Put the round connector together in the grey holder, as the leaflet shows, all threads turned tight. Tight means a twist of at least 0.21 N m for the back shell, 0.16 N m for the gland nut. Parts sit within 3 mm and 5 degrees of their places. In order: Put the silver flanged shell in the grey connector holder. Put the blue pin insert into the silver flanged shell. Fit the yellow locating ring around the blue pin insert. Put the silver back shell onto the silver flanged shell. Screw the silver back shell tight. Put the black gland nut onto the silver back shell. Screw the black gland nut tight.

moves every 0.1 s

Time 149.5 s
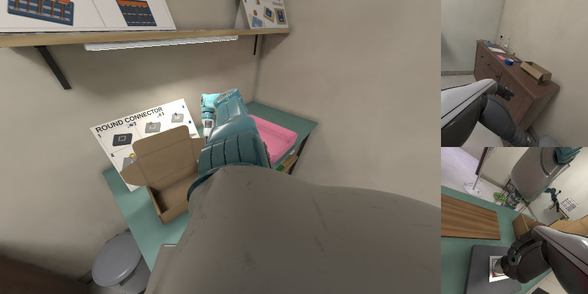C540 R488620399500600500492500400018t515530624i524563625m506563625e508551363 L412604186469552579590489542096t515512623i521394624m504394625e512611144 E414539

R499502499500510500500e495484502
R500502499500511500500t502520494m500489496e488477501
R500502500500515500500t502521493i499491498
R500502500501518500500t502522493m500488496
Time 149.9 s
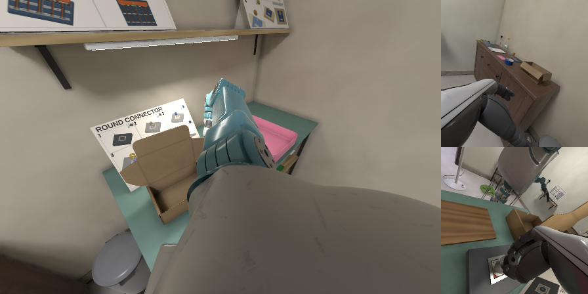C540 R487620399500600499472499404018t516530624i524563625m506563625e505544363 L412604186469552579590489542096t515512623i521394624m504394625e512612144 E414539

R500502500501520500500m499489496
R501502501500520500500t502521493
R500502501500520500500t502519494i498492497
R500502500500526500500t501517495m500490497
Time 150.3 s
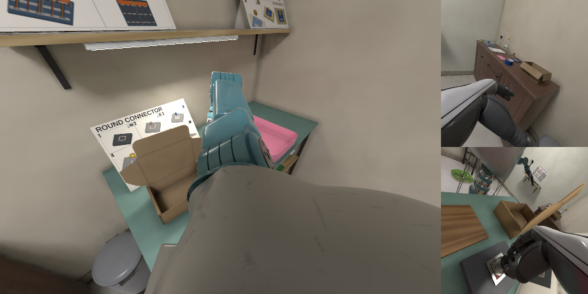C540 R487620399500600500444500417018t516530624i524563625m506563625e503537363 L412604186469552579590489542096t515512623i521394624m504394625e512612144 E414539

R499502499500540500500m500491496
R500502500500551500500t501517495i499493498
R501502500500555500500m500492497e495467493
R501502500500551500500
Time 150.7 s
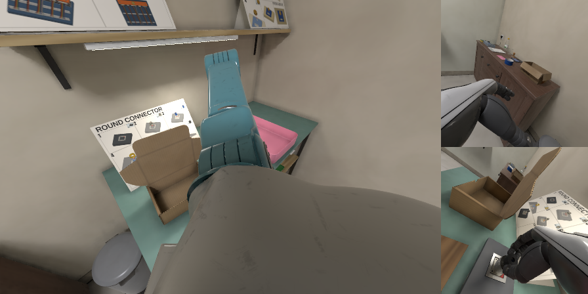C540 R487620399500600500403500476018t516529624i524563625m506563625e502524361 L412604186469552579590489542096t515512623i521394624m504394625e512612144 E414539

R501502500500542500500t501519494m500491497
R501502500500528500500
R501502500500513500500
Rt501517495
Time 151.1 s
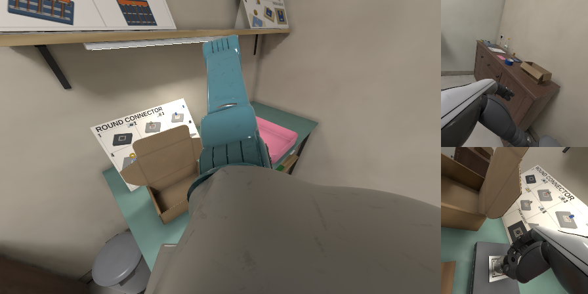C540 R488620399500600500401500510018t516530624i524563625m506563626e502517359 L412604186469552579590489542096t515512623i521394624m504394625e512612144 E414539

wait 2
Rt500509498i499496499m500495498
R500501500t500501500i500499500m500499500
Rt500499500i500501500m500501500
R500500499t500499500i500502500m500502500
R500500499t500498500i500502500m500502500
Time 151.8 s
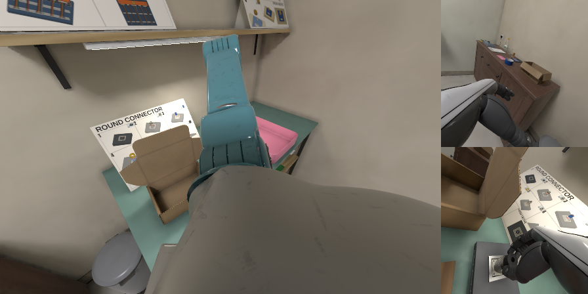C540 R488620399500600500400500510022t516528624i524565625m506565626e502516359 L412604186469552579590489542096t515512623i521394624m504394625e512612143 E414539

R500499500500498500500t500498500i500503500m500502500
R500499500500488500500t500496500i500505500m500506500
R500500500500474500500
R499501500500460500500i499502500m500503499
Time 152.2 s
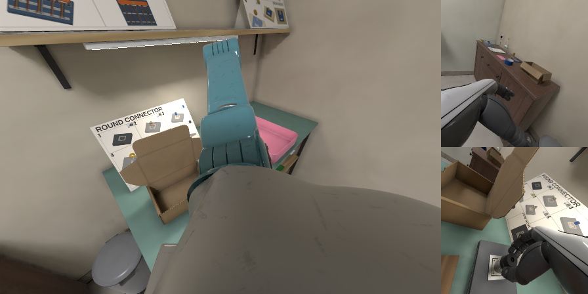C540 R488620399500600500400500490030t516524624i524570625m506570626e502519360 L412604186469552579590489542096t515512623i521394624m504394625e512612143 E414539

R499501500500451500500
R499500500500446500500
R500500500500447499500
R501501501500457499500
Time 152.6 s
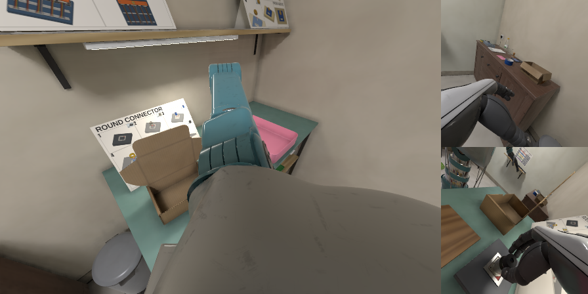C540 R487620398499600500436500423032t516524624i524570625m506570625e503533362 L412604186469552579590489542096t515512623i521394624m504394625e512612143 E414539

R501500501500467499500
R501500500500471500500
R500500500500474500500t499500500
R500500500500481500500
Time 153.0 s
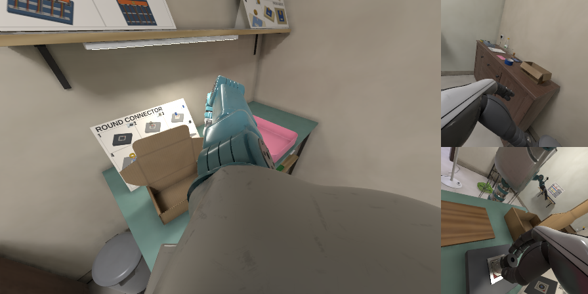C540 R487620399500600500476500403032t516524624i523570625m506570625e505542363 L412604186469552579590489542096t515512623i521394624m504394625e512612143 E414539

R500500501501487500500
R499500500501489500500
R500500500500489499500e495504500 Le500499500
R500500500500489499500
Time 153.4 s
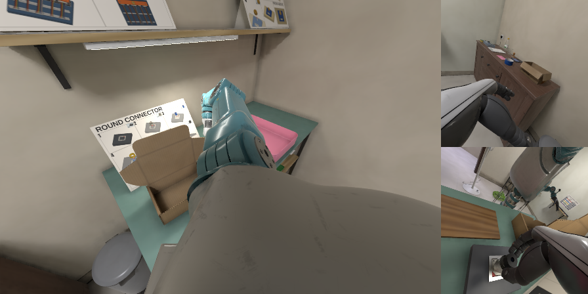C540 R487620399500600501494501400032t515523624i523570625m506570625e504544363 L412604186469552579590489542096t515512623i521394624m504394625e512612143 E414539

R500501500500488500500
R499500500500489500500
R499500500499489500500
R499500500499489500500
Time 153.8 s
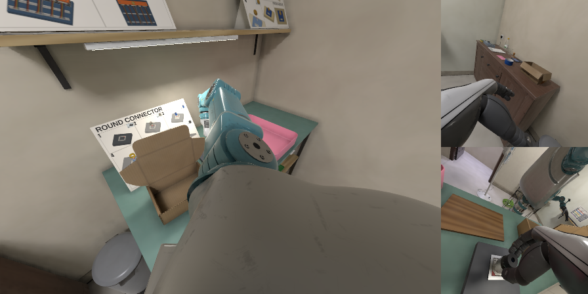C540 R488620399500600500511500401032t515523624i524570625m506570625e500544363 L412604186469552579590489542096t515512623i521394624m504394625e512612143 E414539

R499500500500484500500
R499500500500469500500
R499500500500455500500e495482500
R499500500501448500500
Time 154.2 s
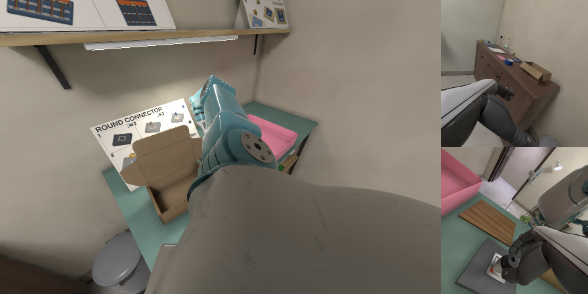C540 R487620399500600500553500415032t515523624i523570625m506570625e497540363 L412604186469552579590489542096t515512623i521394624m504394625e512612143 E414539

R499499500501448500500e497468497
R500499500500457500500
R500499500500469500500
R500500500500484500500
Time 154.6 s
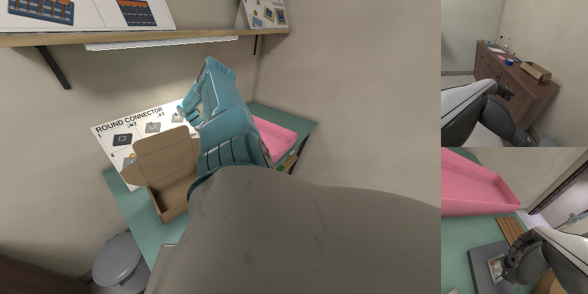C540 R487620399500600500593500464032t515523624i523570625m506570625e496529361 L412604186469552579590489542096t515512623i521394624m504394625e512612143 E414539

hold
hold
Rt500501500
Rt500505500i500496500m500496500
hold
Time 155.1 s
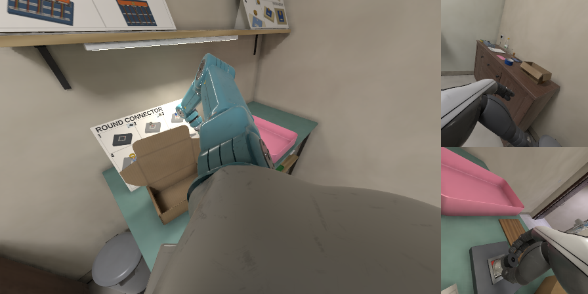C540 R487620399500600500595500468029t515525624i523569625m506570625e496528361 L412604186469552579590489542096t515512623i521394624m504394625e512612143 E414539

Rt500505500i500496500m500496500
Rt500504500i500496500m500496500
Rt500501500i500496500m500496500
Rt501508498i500497499m500497499
Rt502522492i499491497m499492496
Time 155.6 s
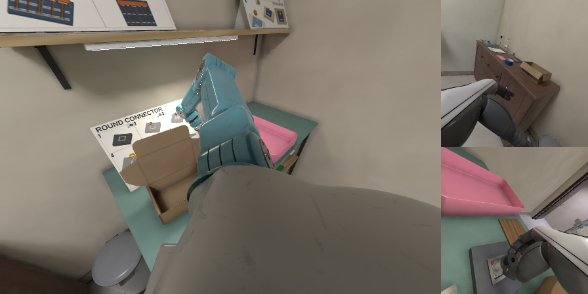C540 R487620399500600500595500468021t515529624i524565625m506565625e496528361 L412604186469552579590489542096t515512623i521394624m504394625e512612143 E414539

Rt504532487i498487495m499487494
R500501500500507500500t503528489
R501501499500520500500t502520493i498490497m500489496
R500502500500532500500t501518494i498491497m500490496
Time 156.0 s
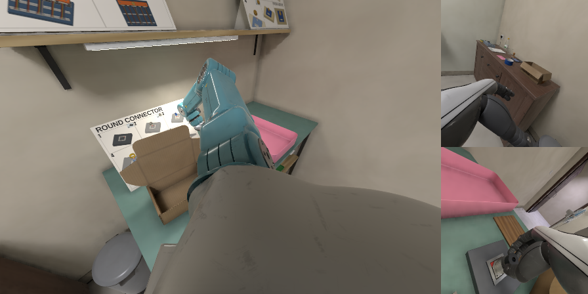C540 R487620399500600500586500450018t515531624i524564625m506566625e496531362 L412604186469552579590489542096t515512623i521394624m504394625e512612143 E414539

R500503500500541500500t502520493i498490497m500489496
R501503500500547500500t502524491i498489497m500487495
R501503499500551500500i498488497
R500503499500550501500
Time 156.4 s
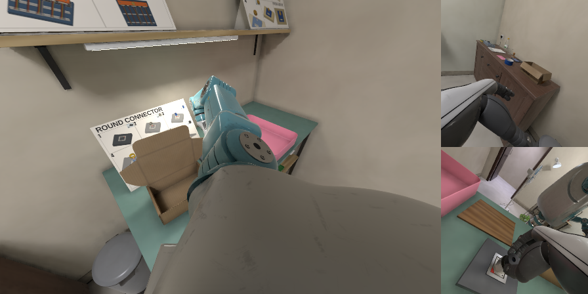C540 R487621399501600501533500406018t515531624i524564625m506565625e497542363 L412604186469552579590489542096t515512623i521394624m504394625e512612143 E414539

R500502500500541501500t502523492i498489497m499488496
R500502500499533501500
R500502500500530500500t501521493i499490497m500489496e529510501
R499503499500528500500t501520493i499491497m500490496e542518499
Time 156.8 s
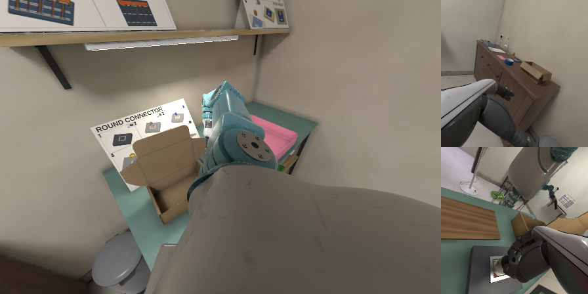C540 R488620399501600500484500401018t515531624i524563625m506565625e505546363 L412604186469552579590489542096t515512623i521394624m504394625e512612144 E414539

R499503499500525501500
R499503500500523500500t501519494i498492498e532519494
R499502500500523500500i498493498m500491497
R499502500501523500500
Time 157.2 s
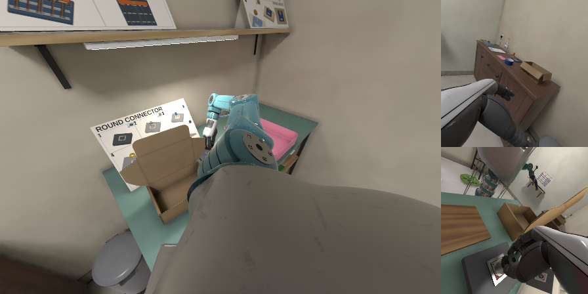C540 R488620399500600500451500413019t515530624i524563625m506565625e520553361 L412604186469552579590489542096t515512623i521394624m504394625e512612143 E414539

R500503500501529500500e536516488
R499503500500542500500e547525478
R499503501500552501500e552531470
R500502501501555500500e550531464
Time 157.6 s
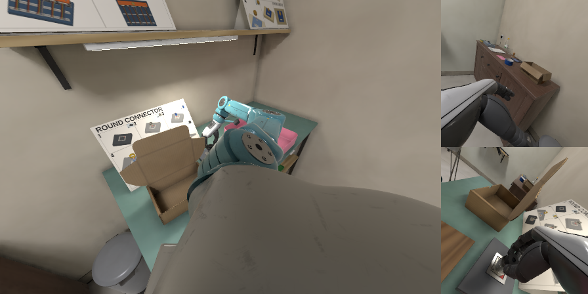C540 R488621399501600500409500459019t515531624i523563625m506565625e538562353 L412604186469552579590489542096t515512623i521394624m504394625e512612144 E414539

R500502501501556500500e543528463
R500503501500556501500e536523463
R500503500500550501500e526519468
R500502500501540501500e514520475
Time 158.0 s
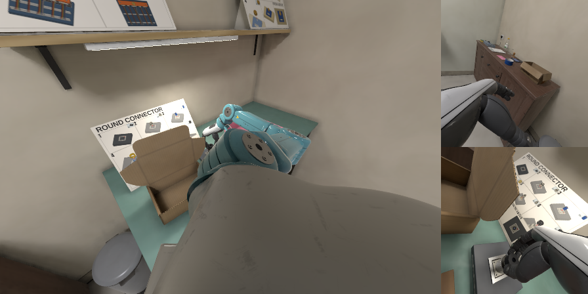C540 R488621398501600500406501533019t515531624i523564625m506565625e553572338 L412604186469552579590489542096t515512623i521394624m504394625e512612144 E414539

R499502501501526501500e505520482
R500502501500512501500
hold
hold
hold
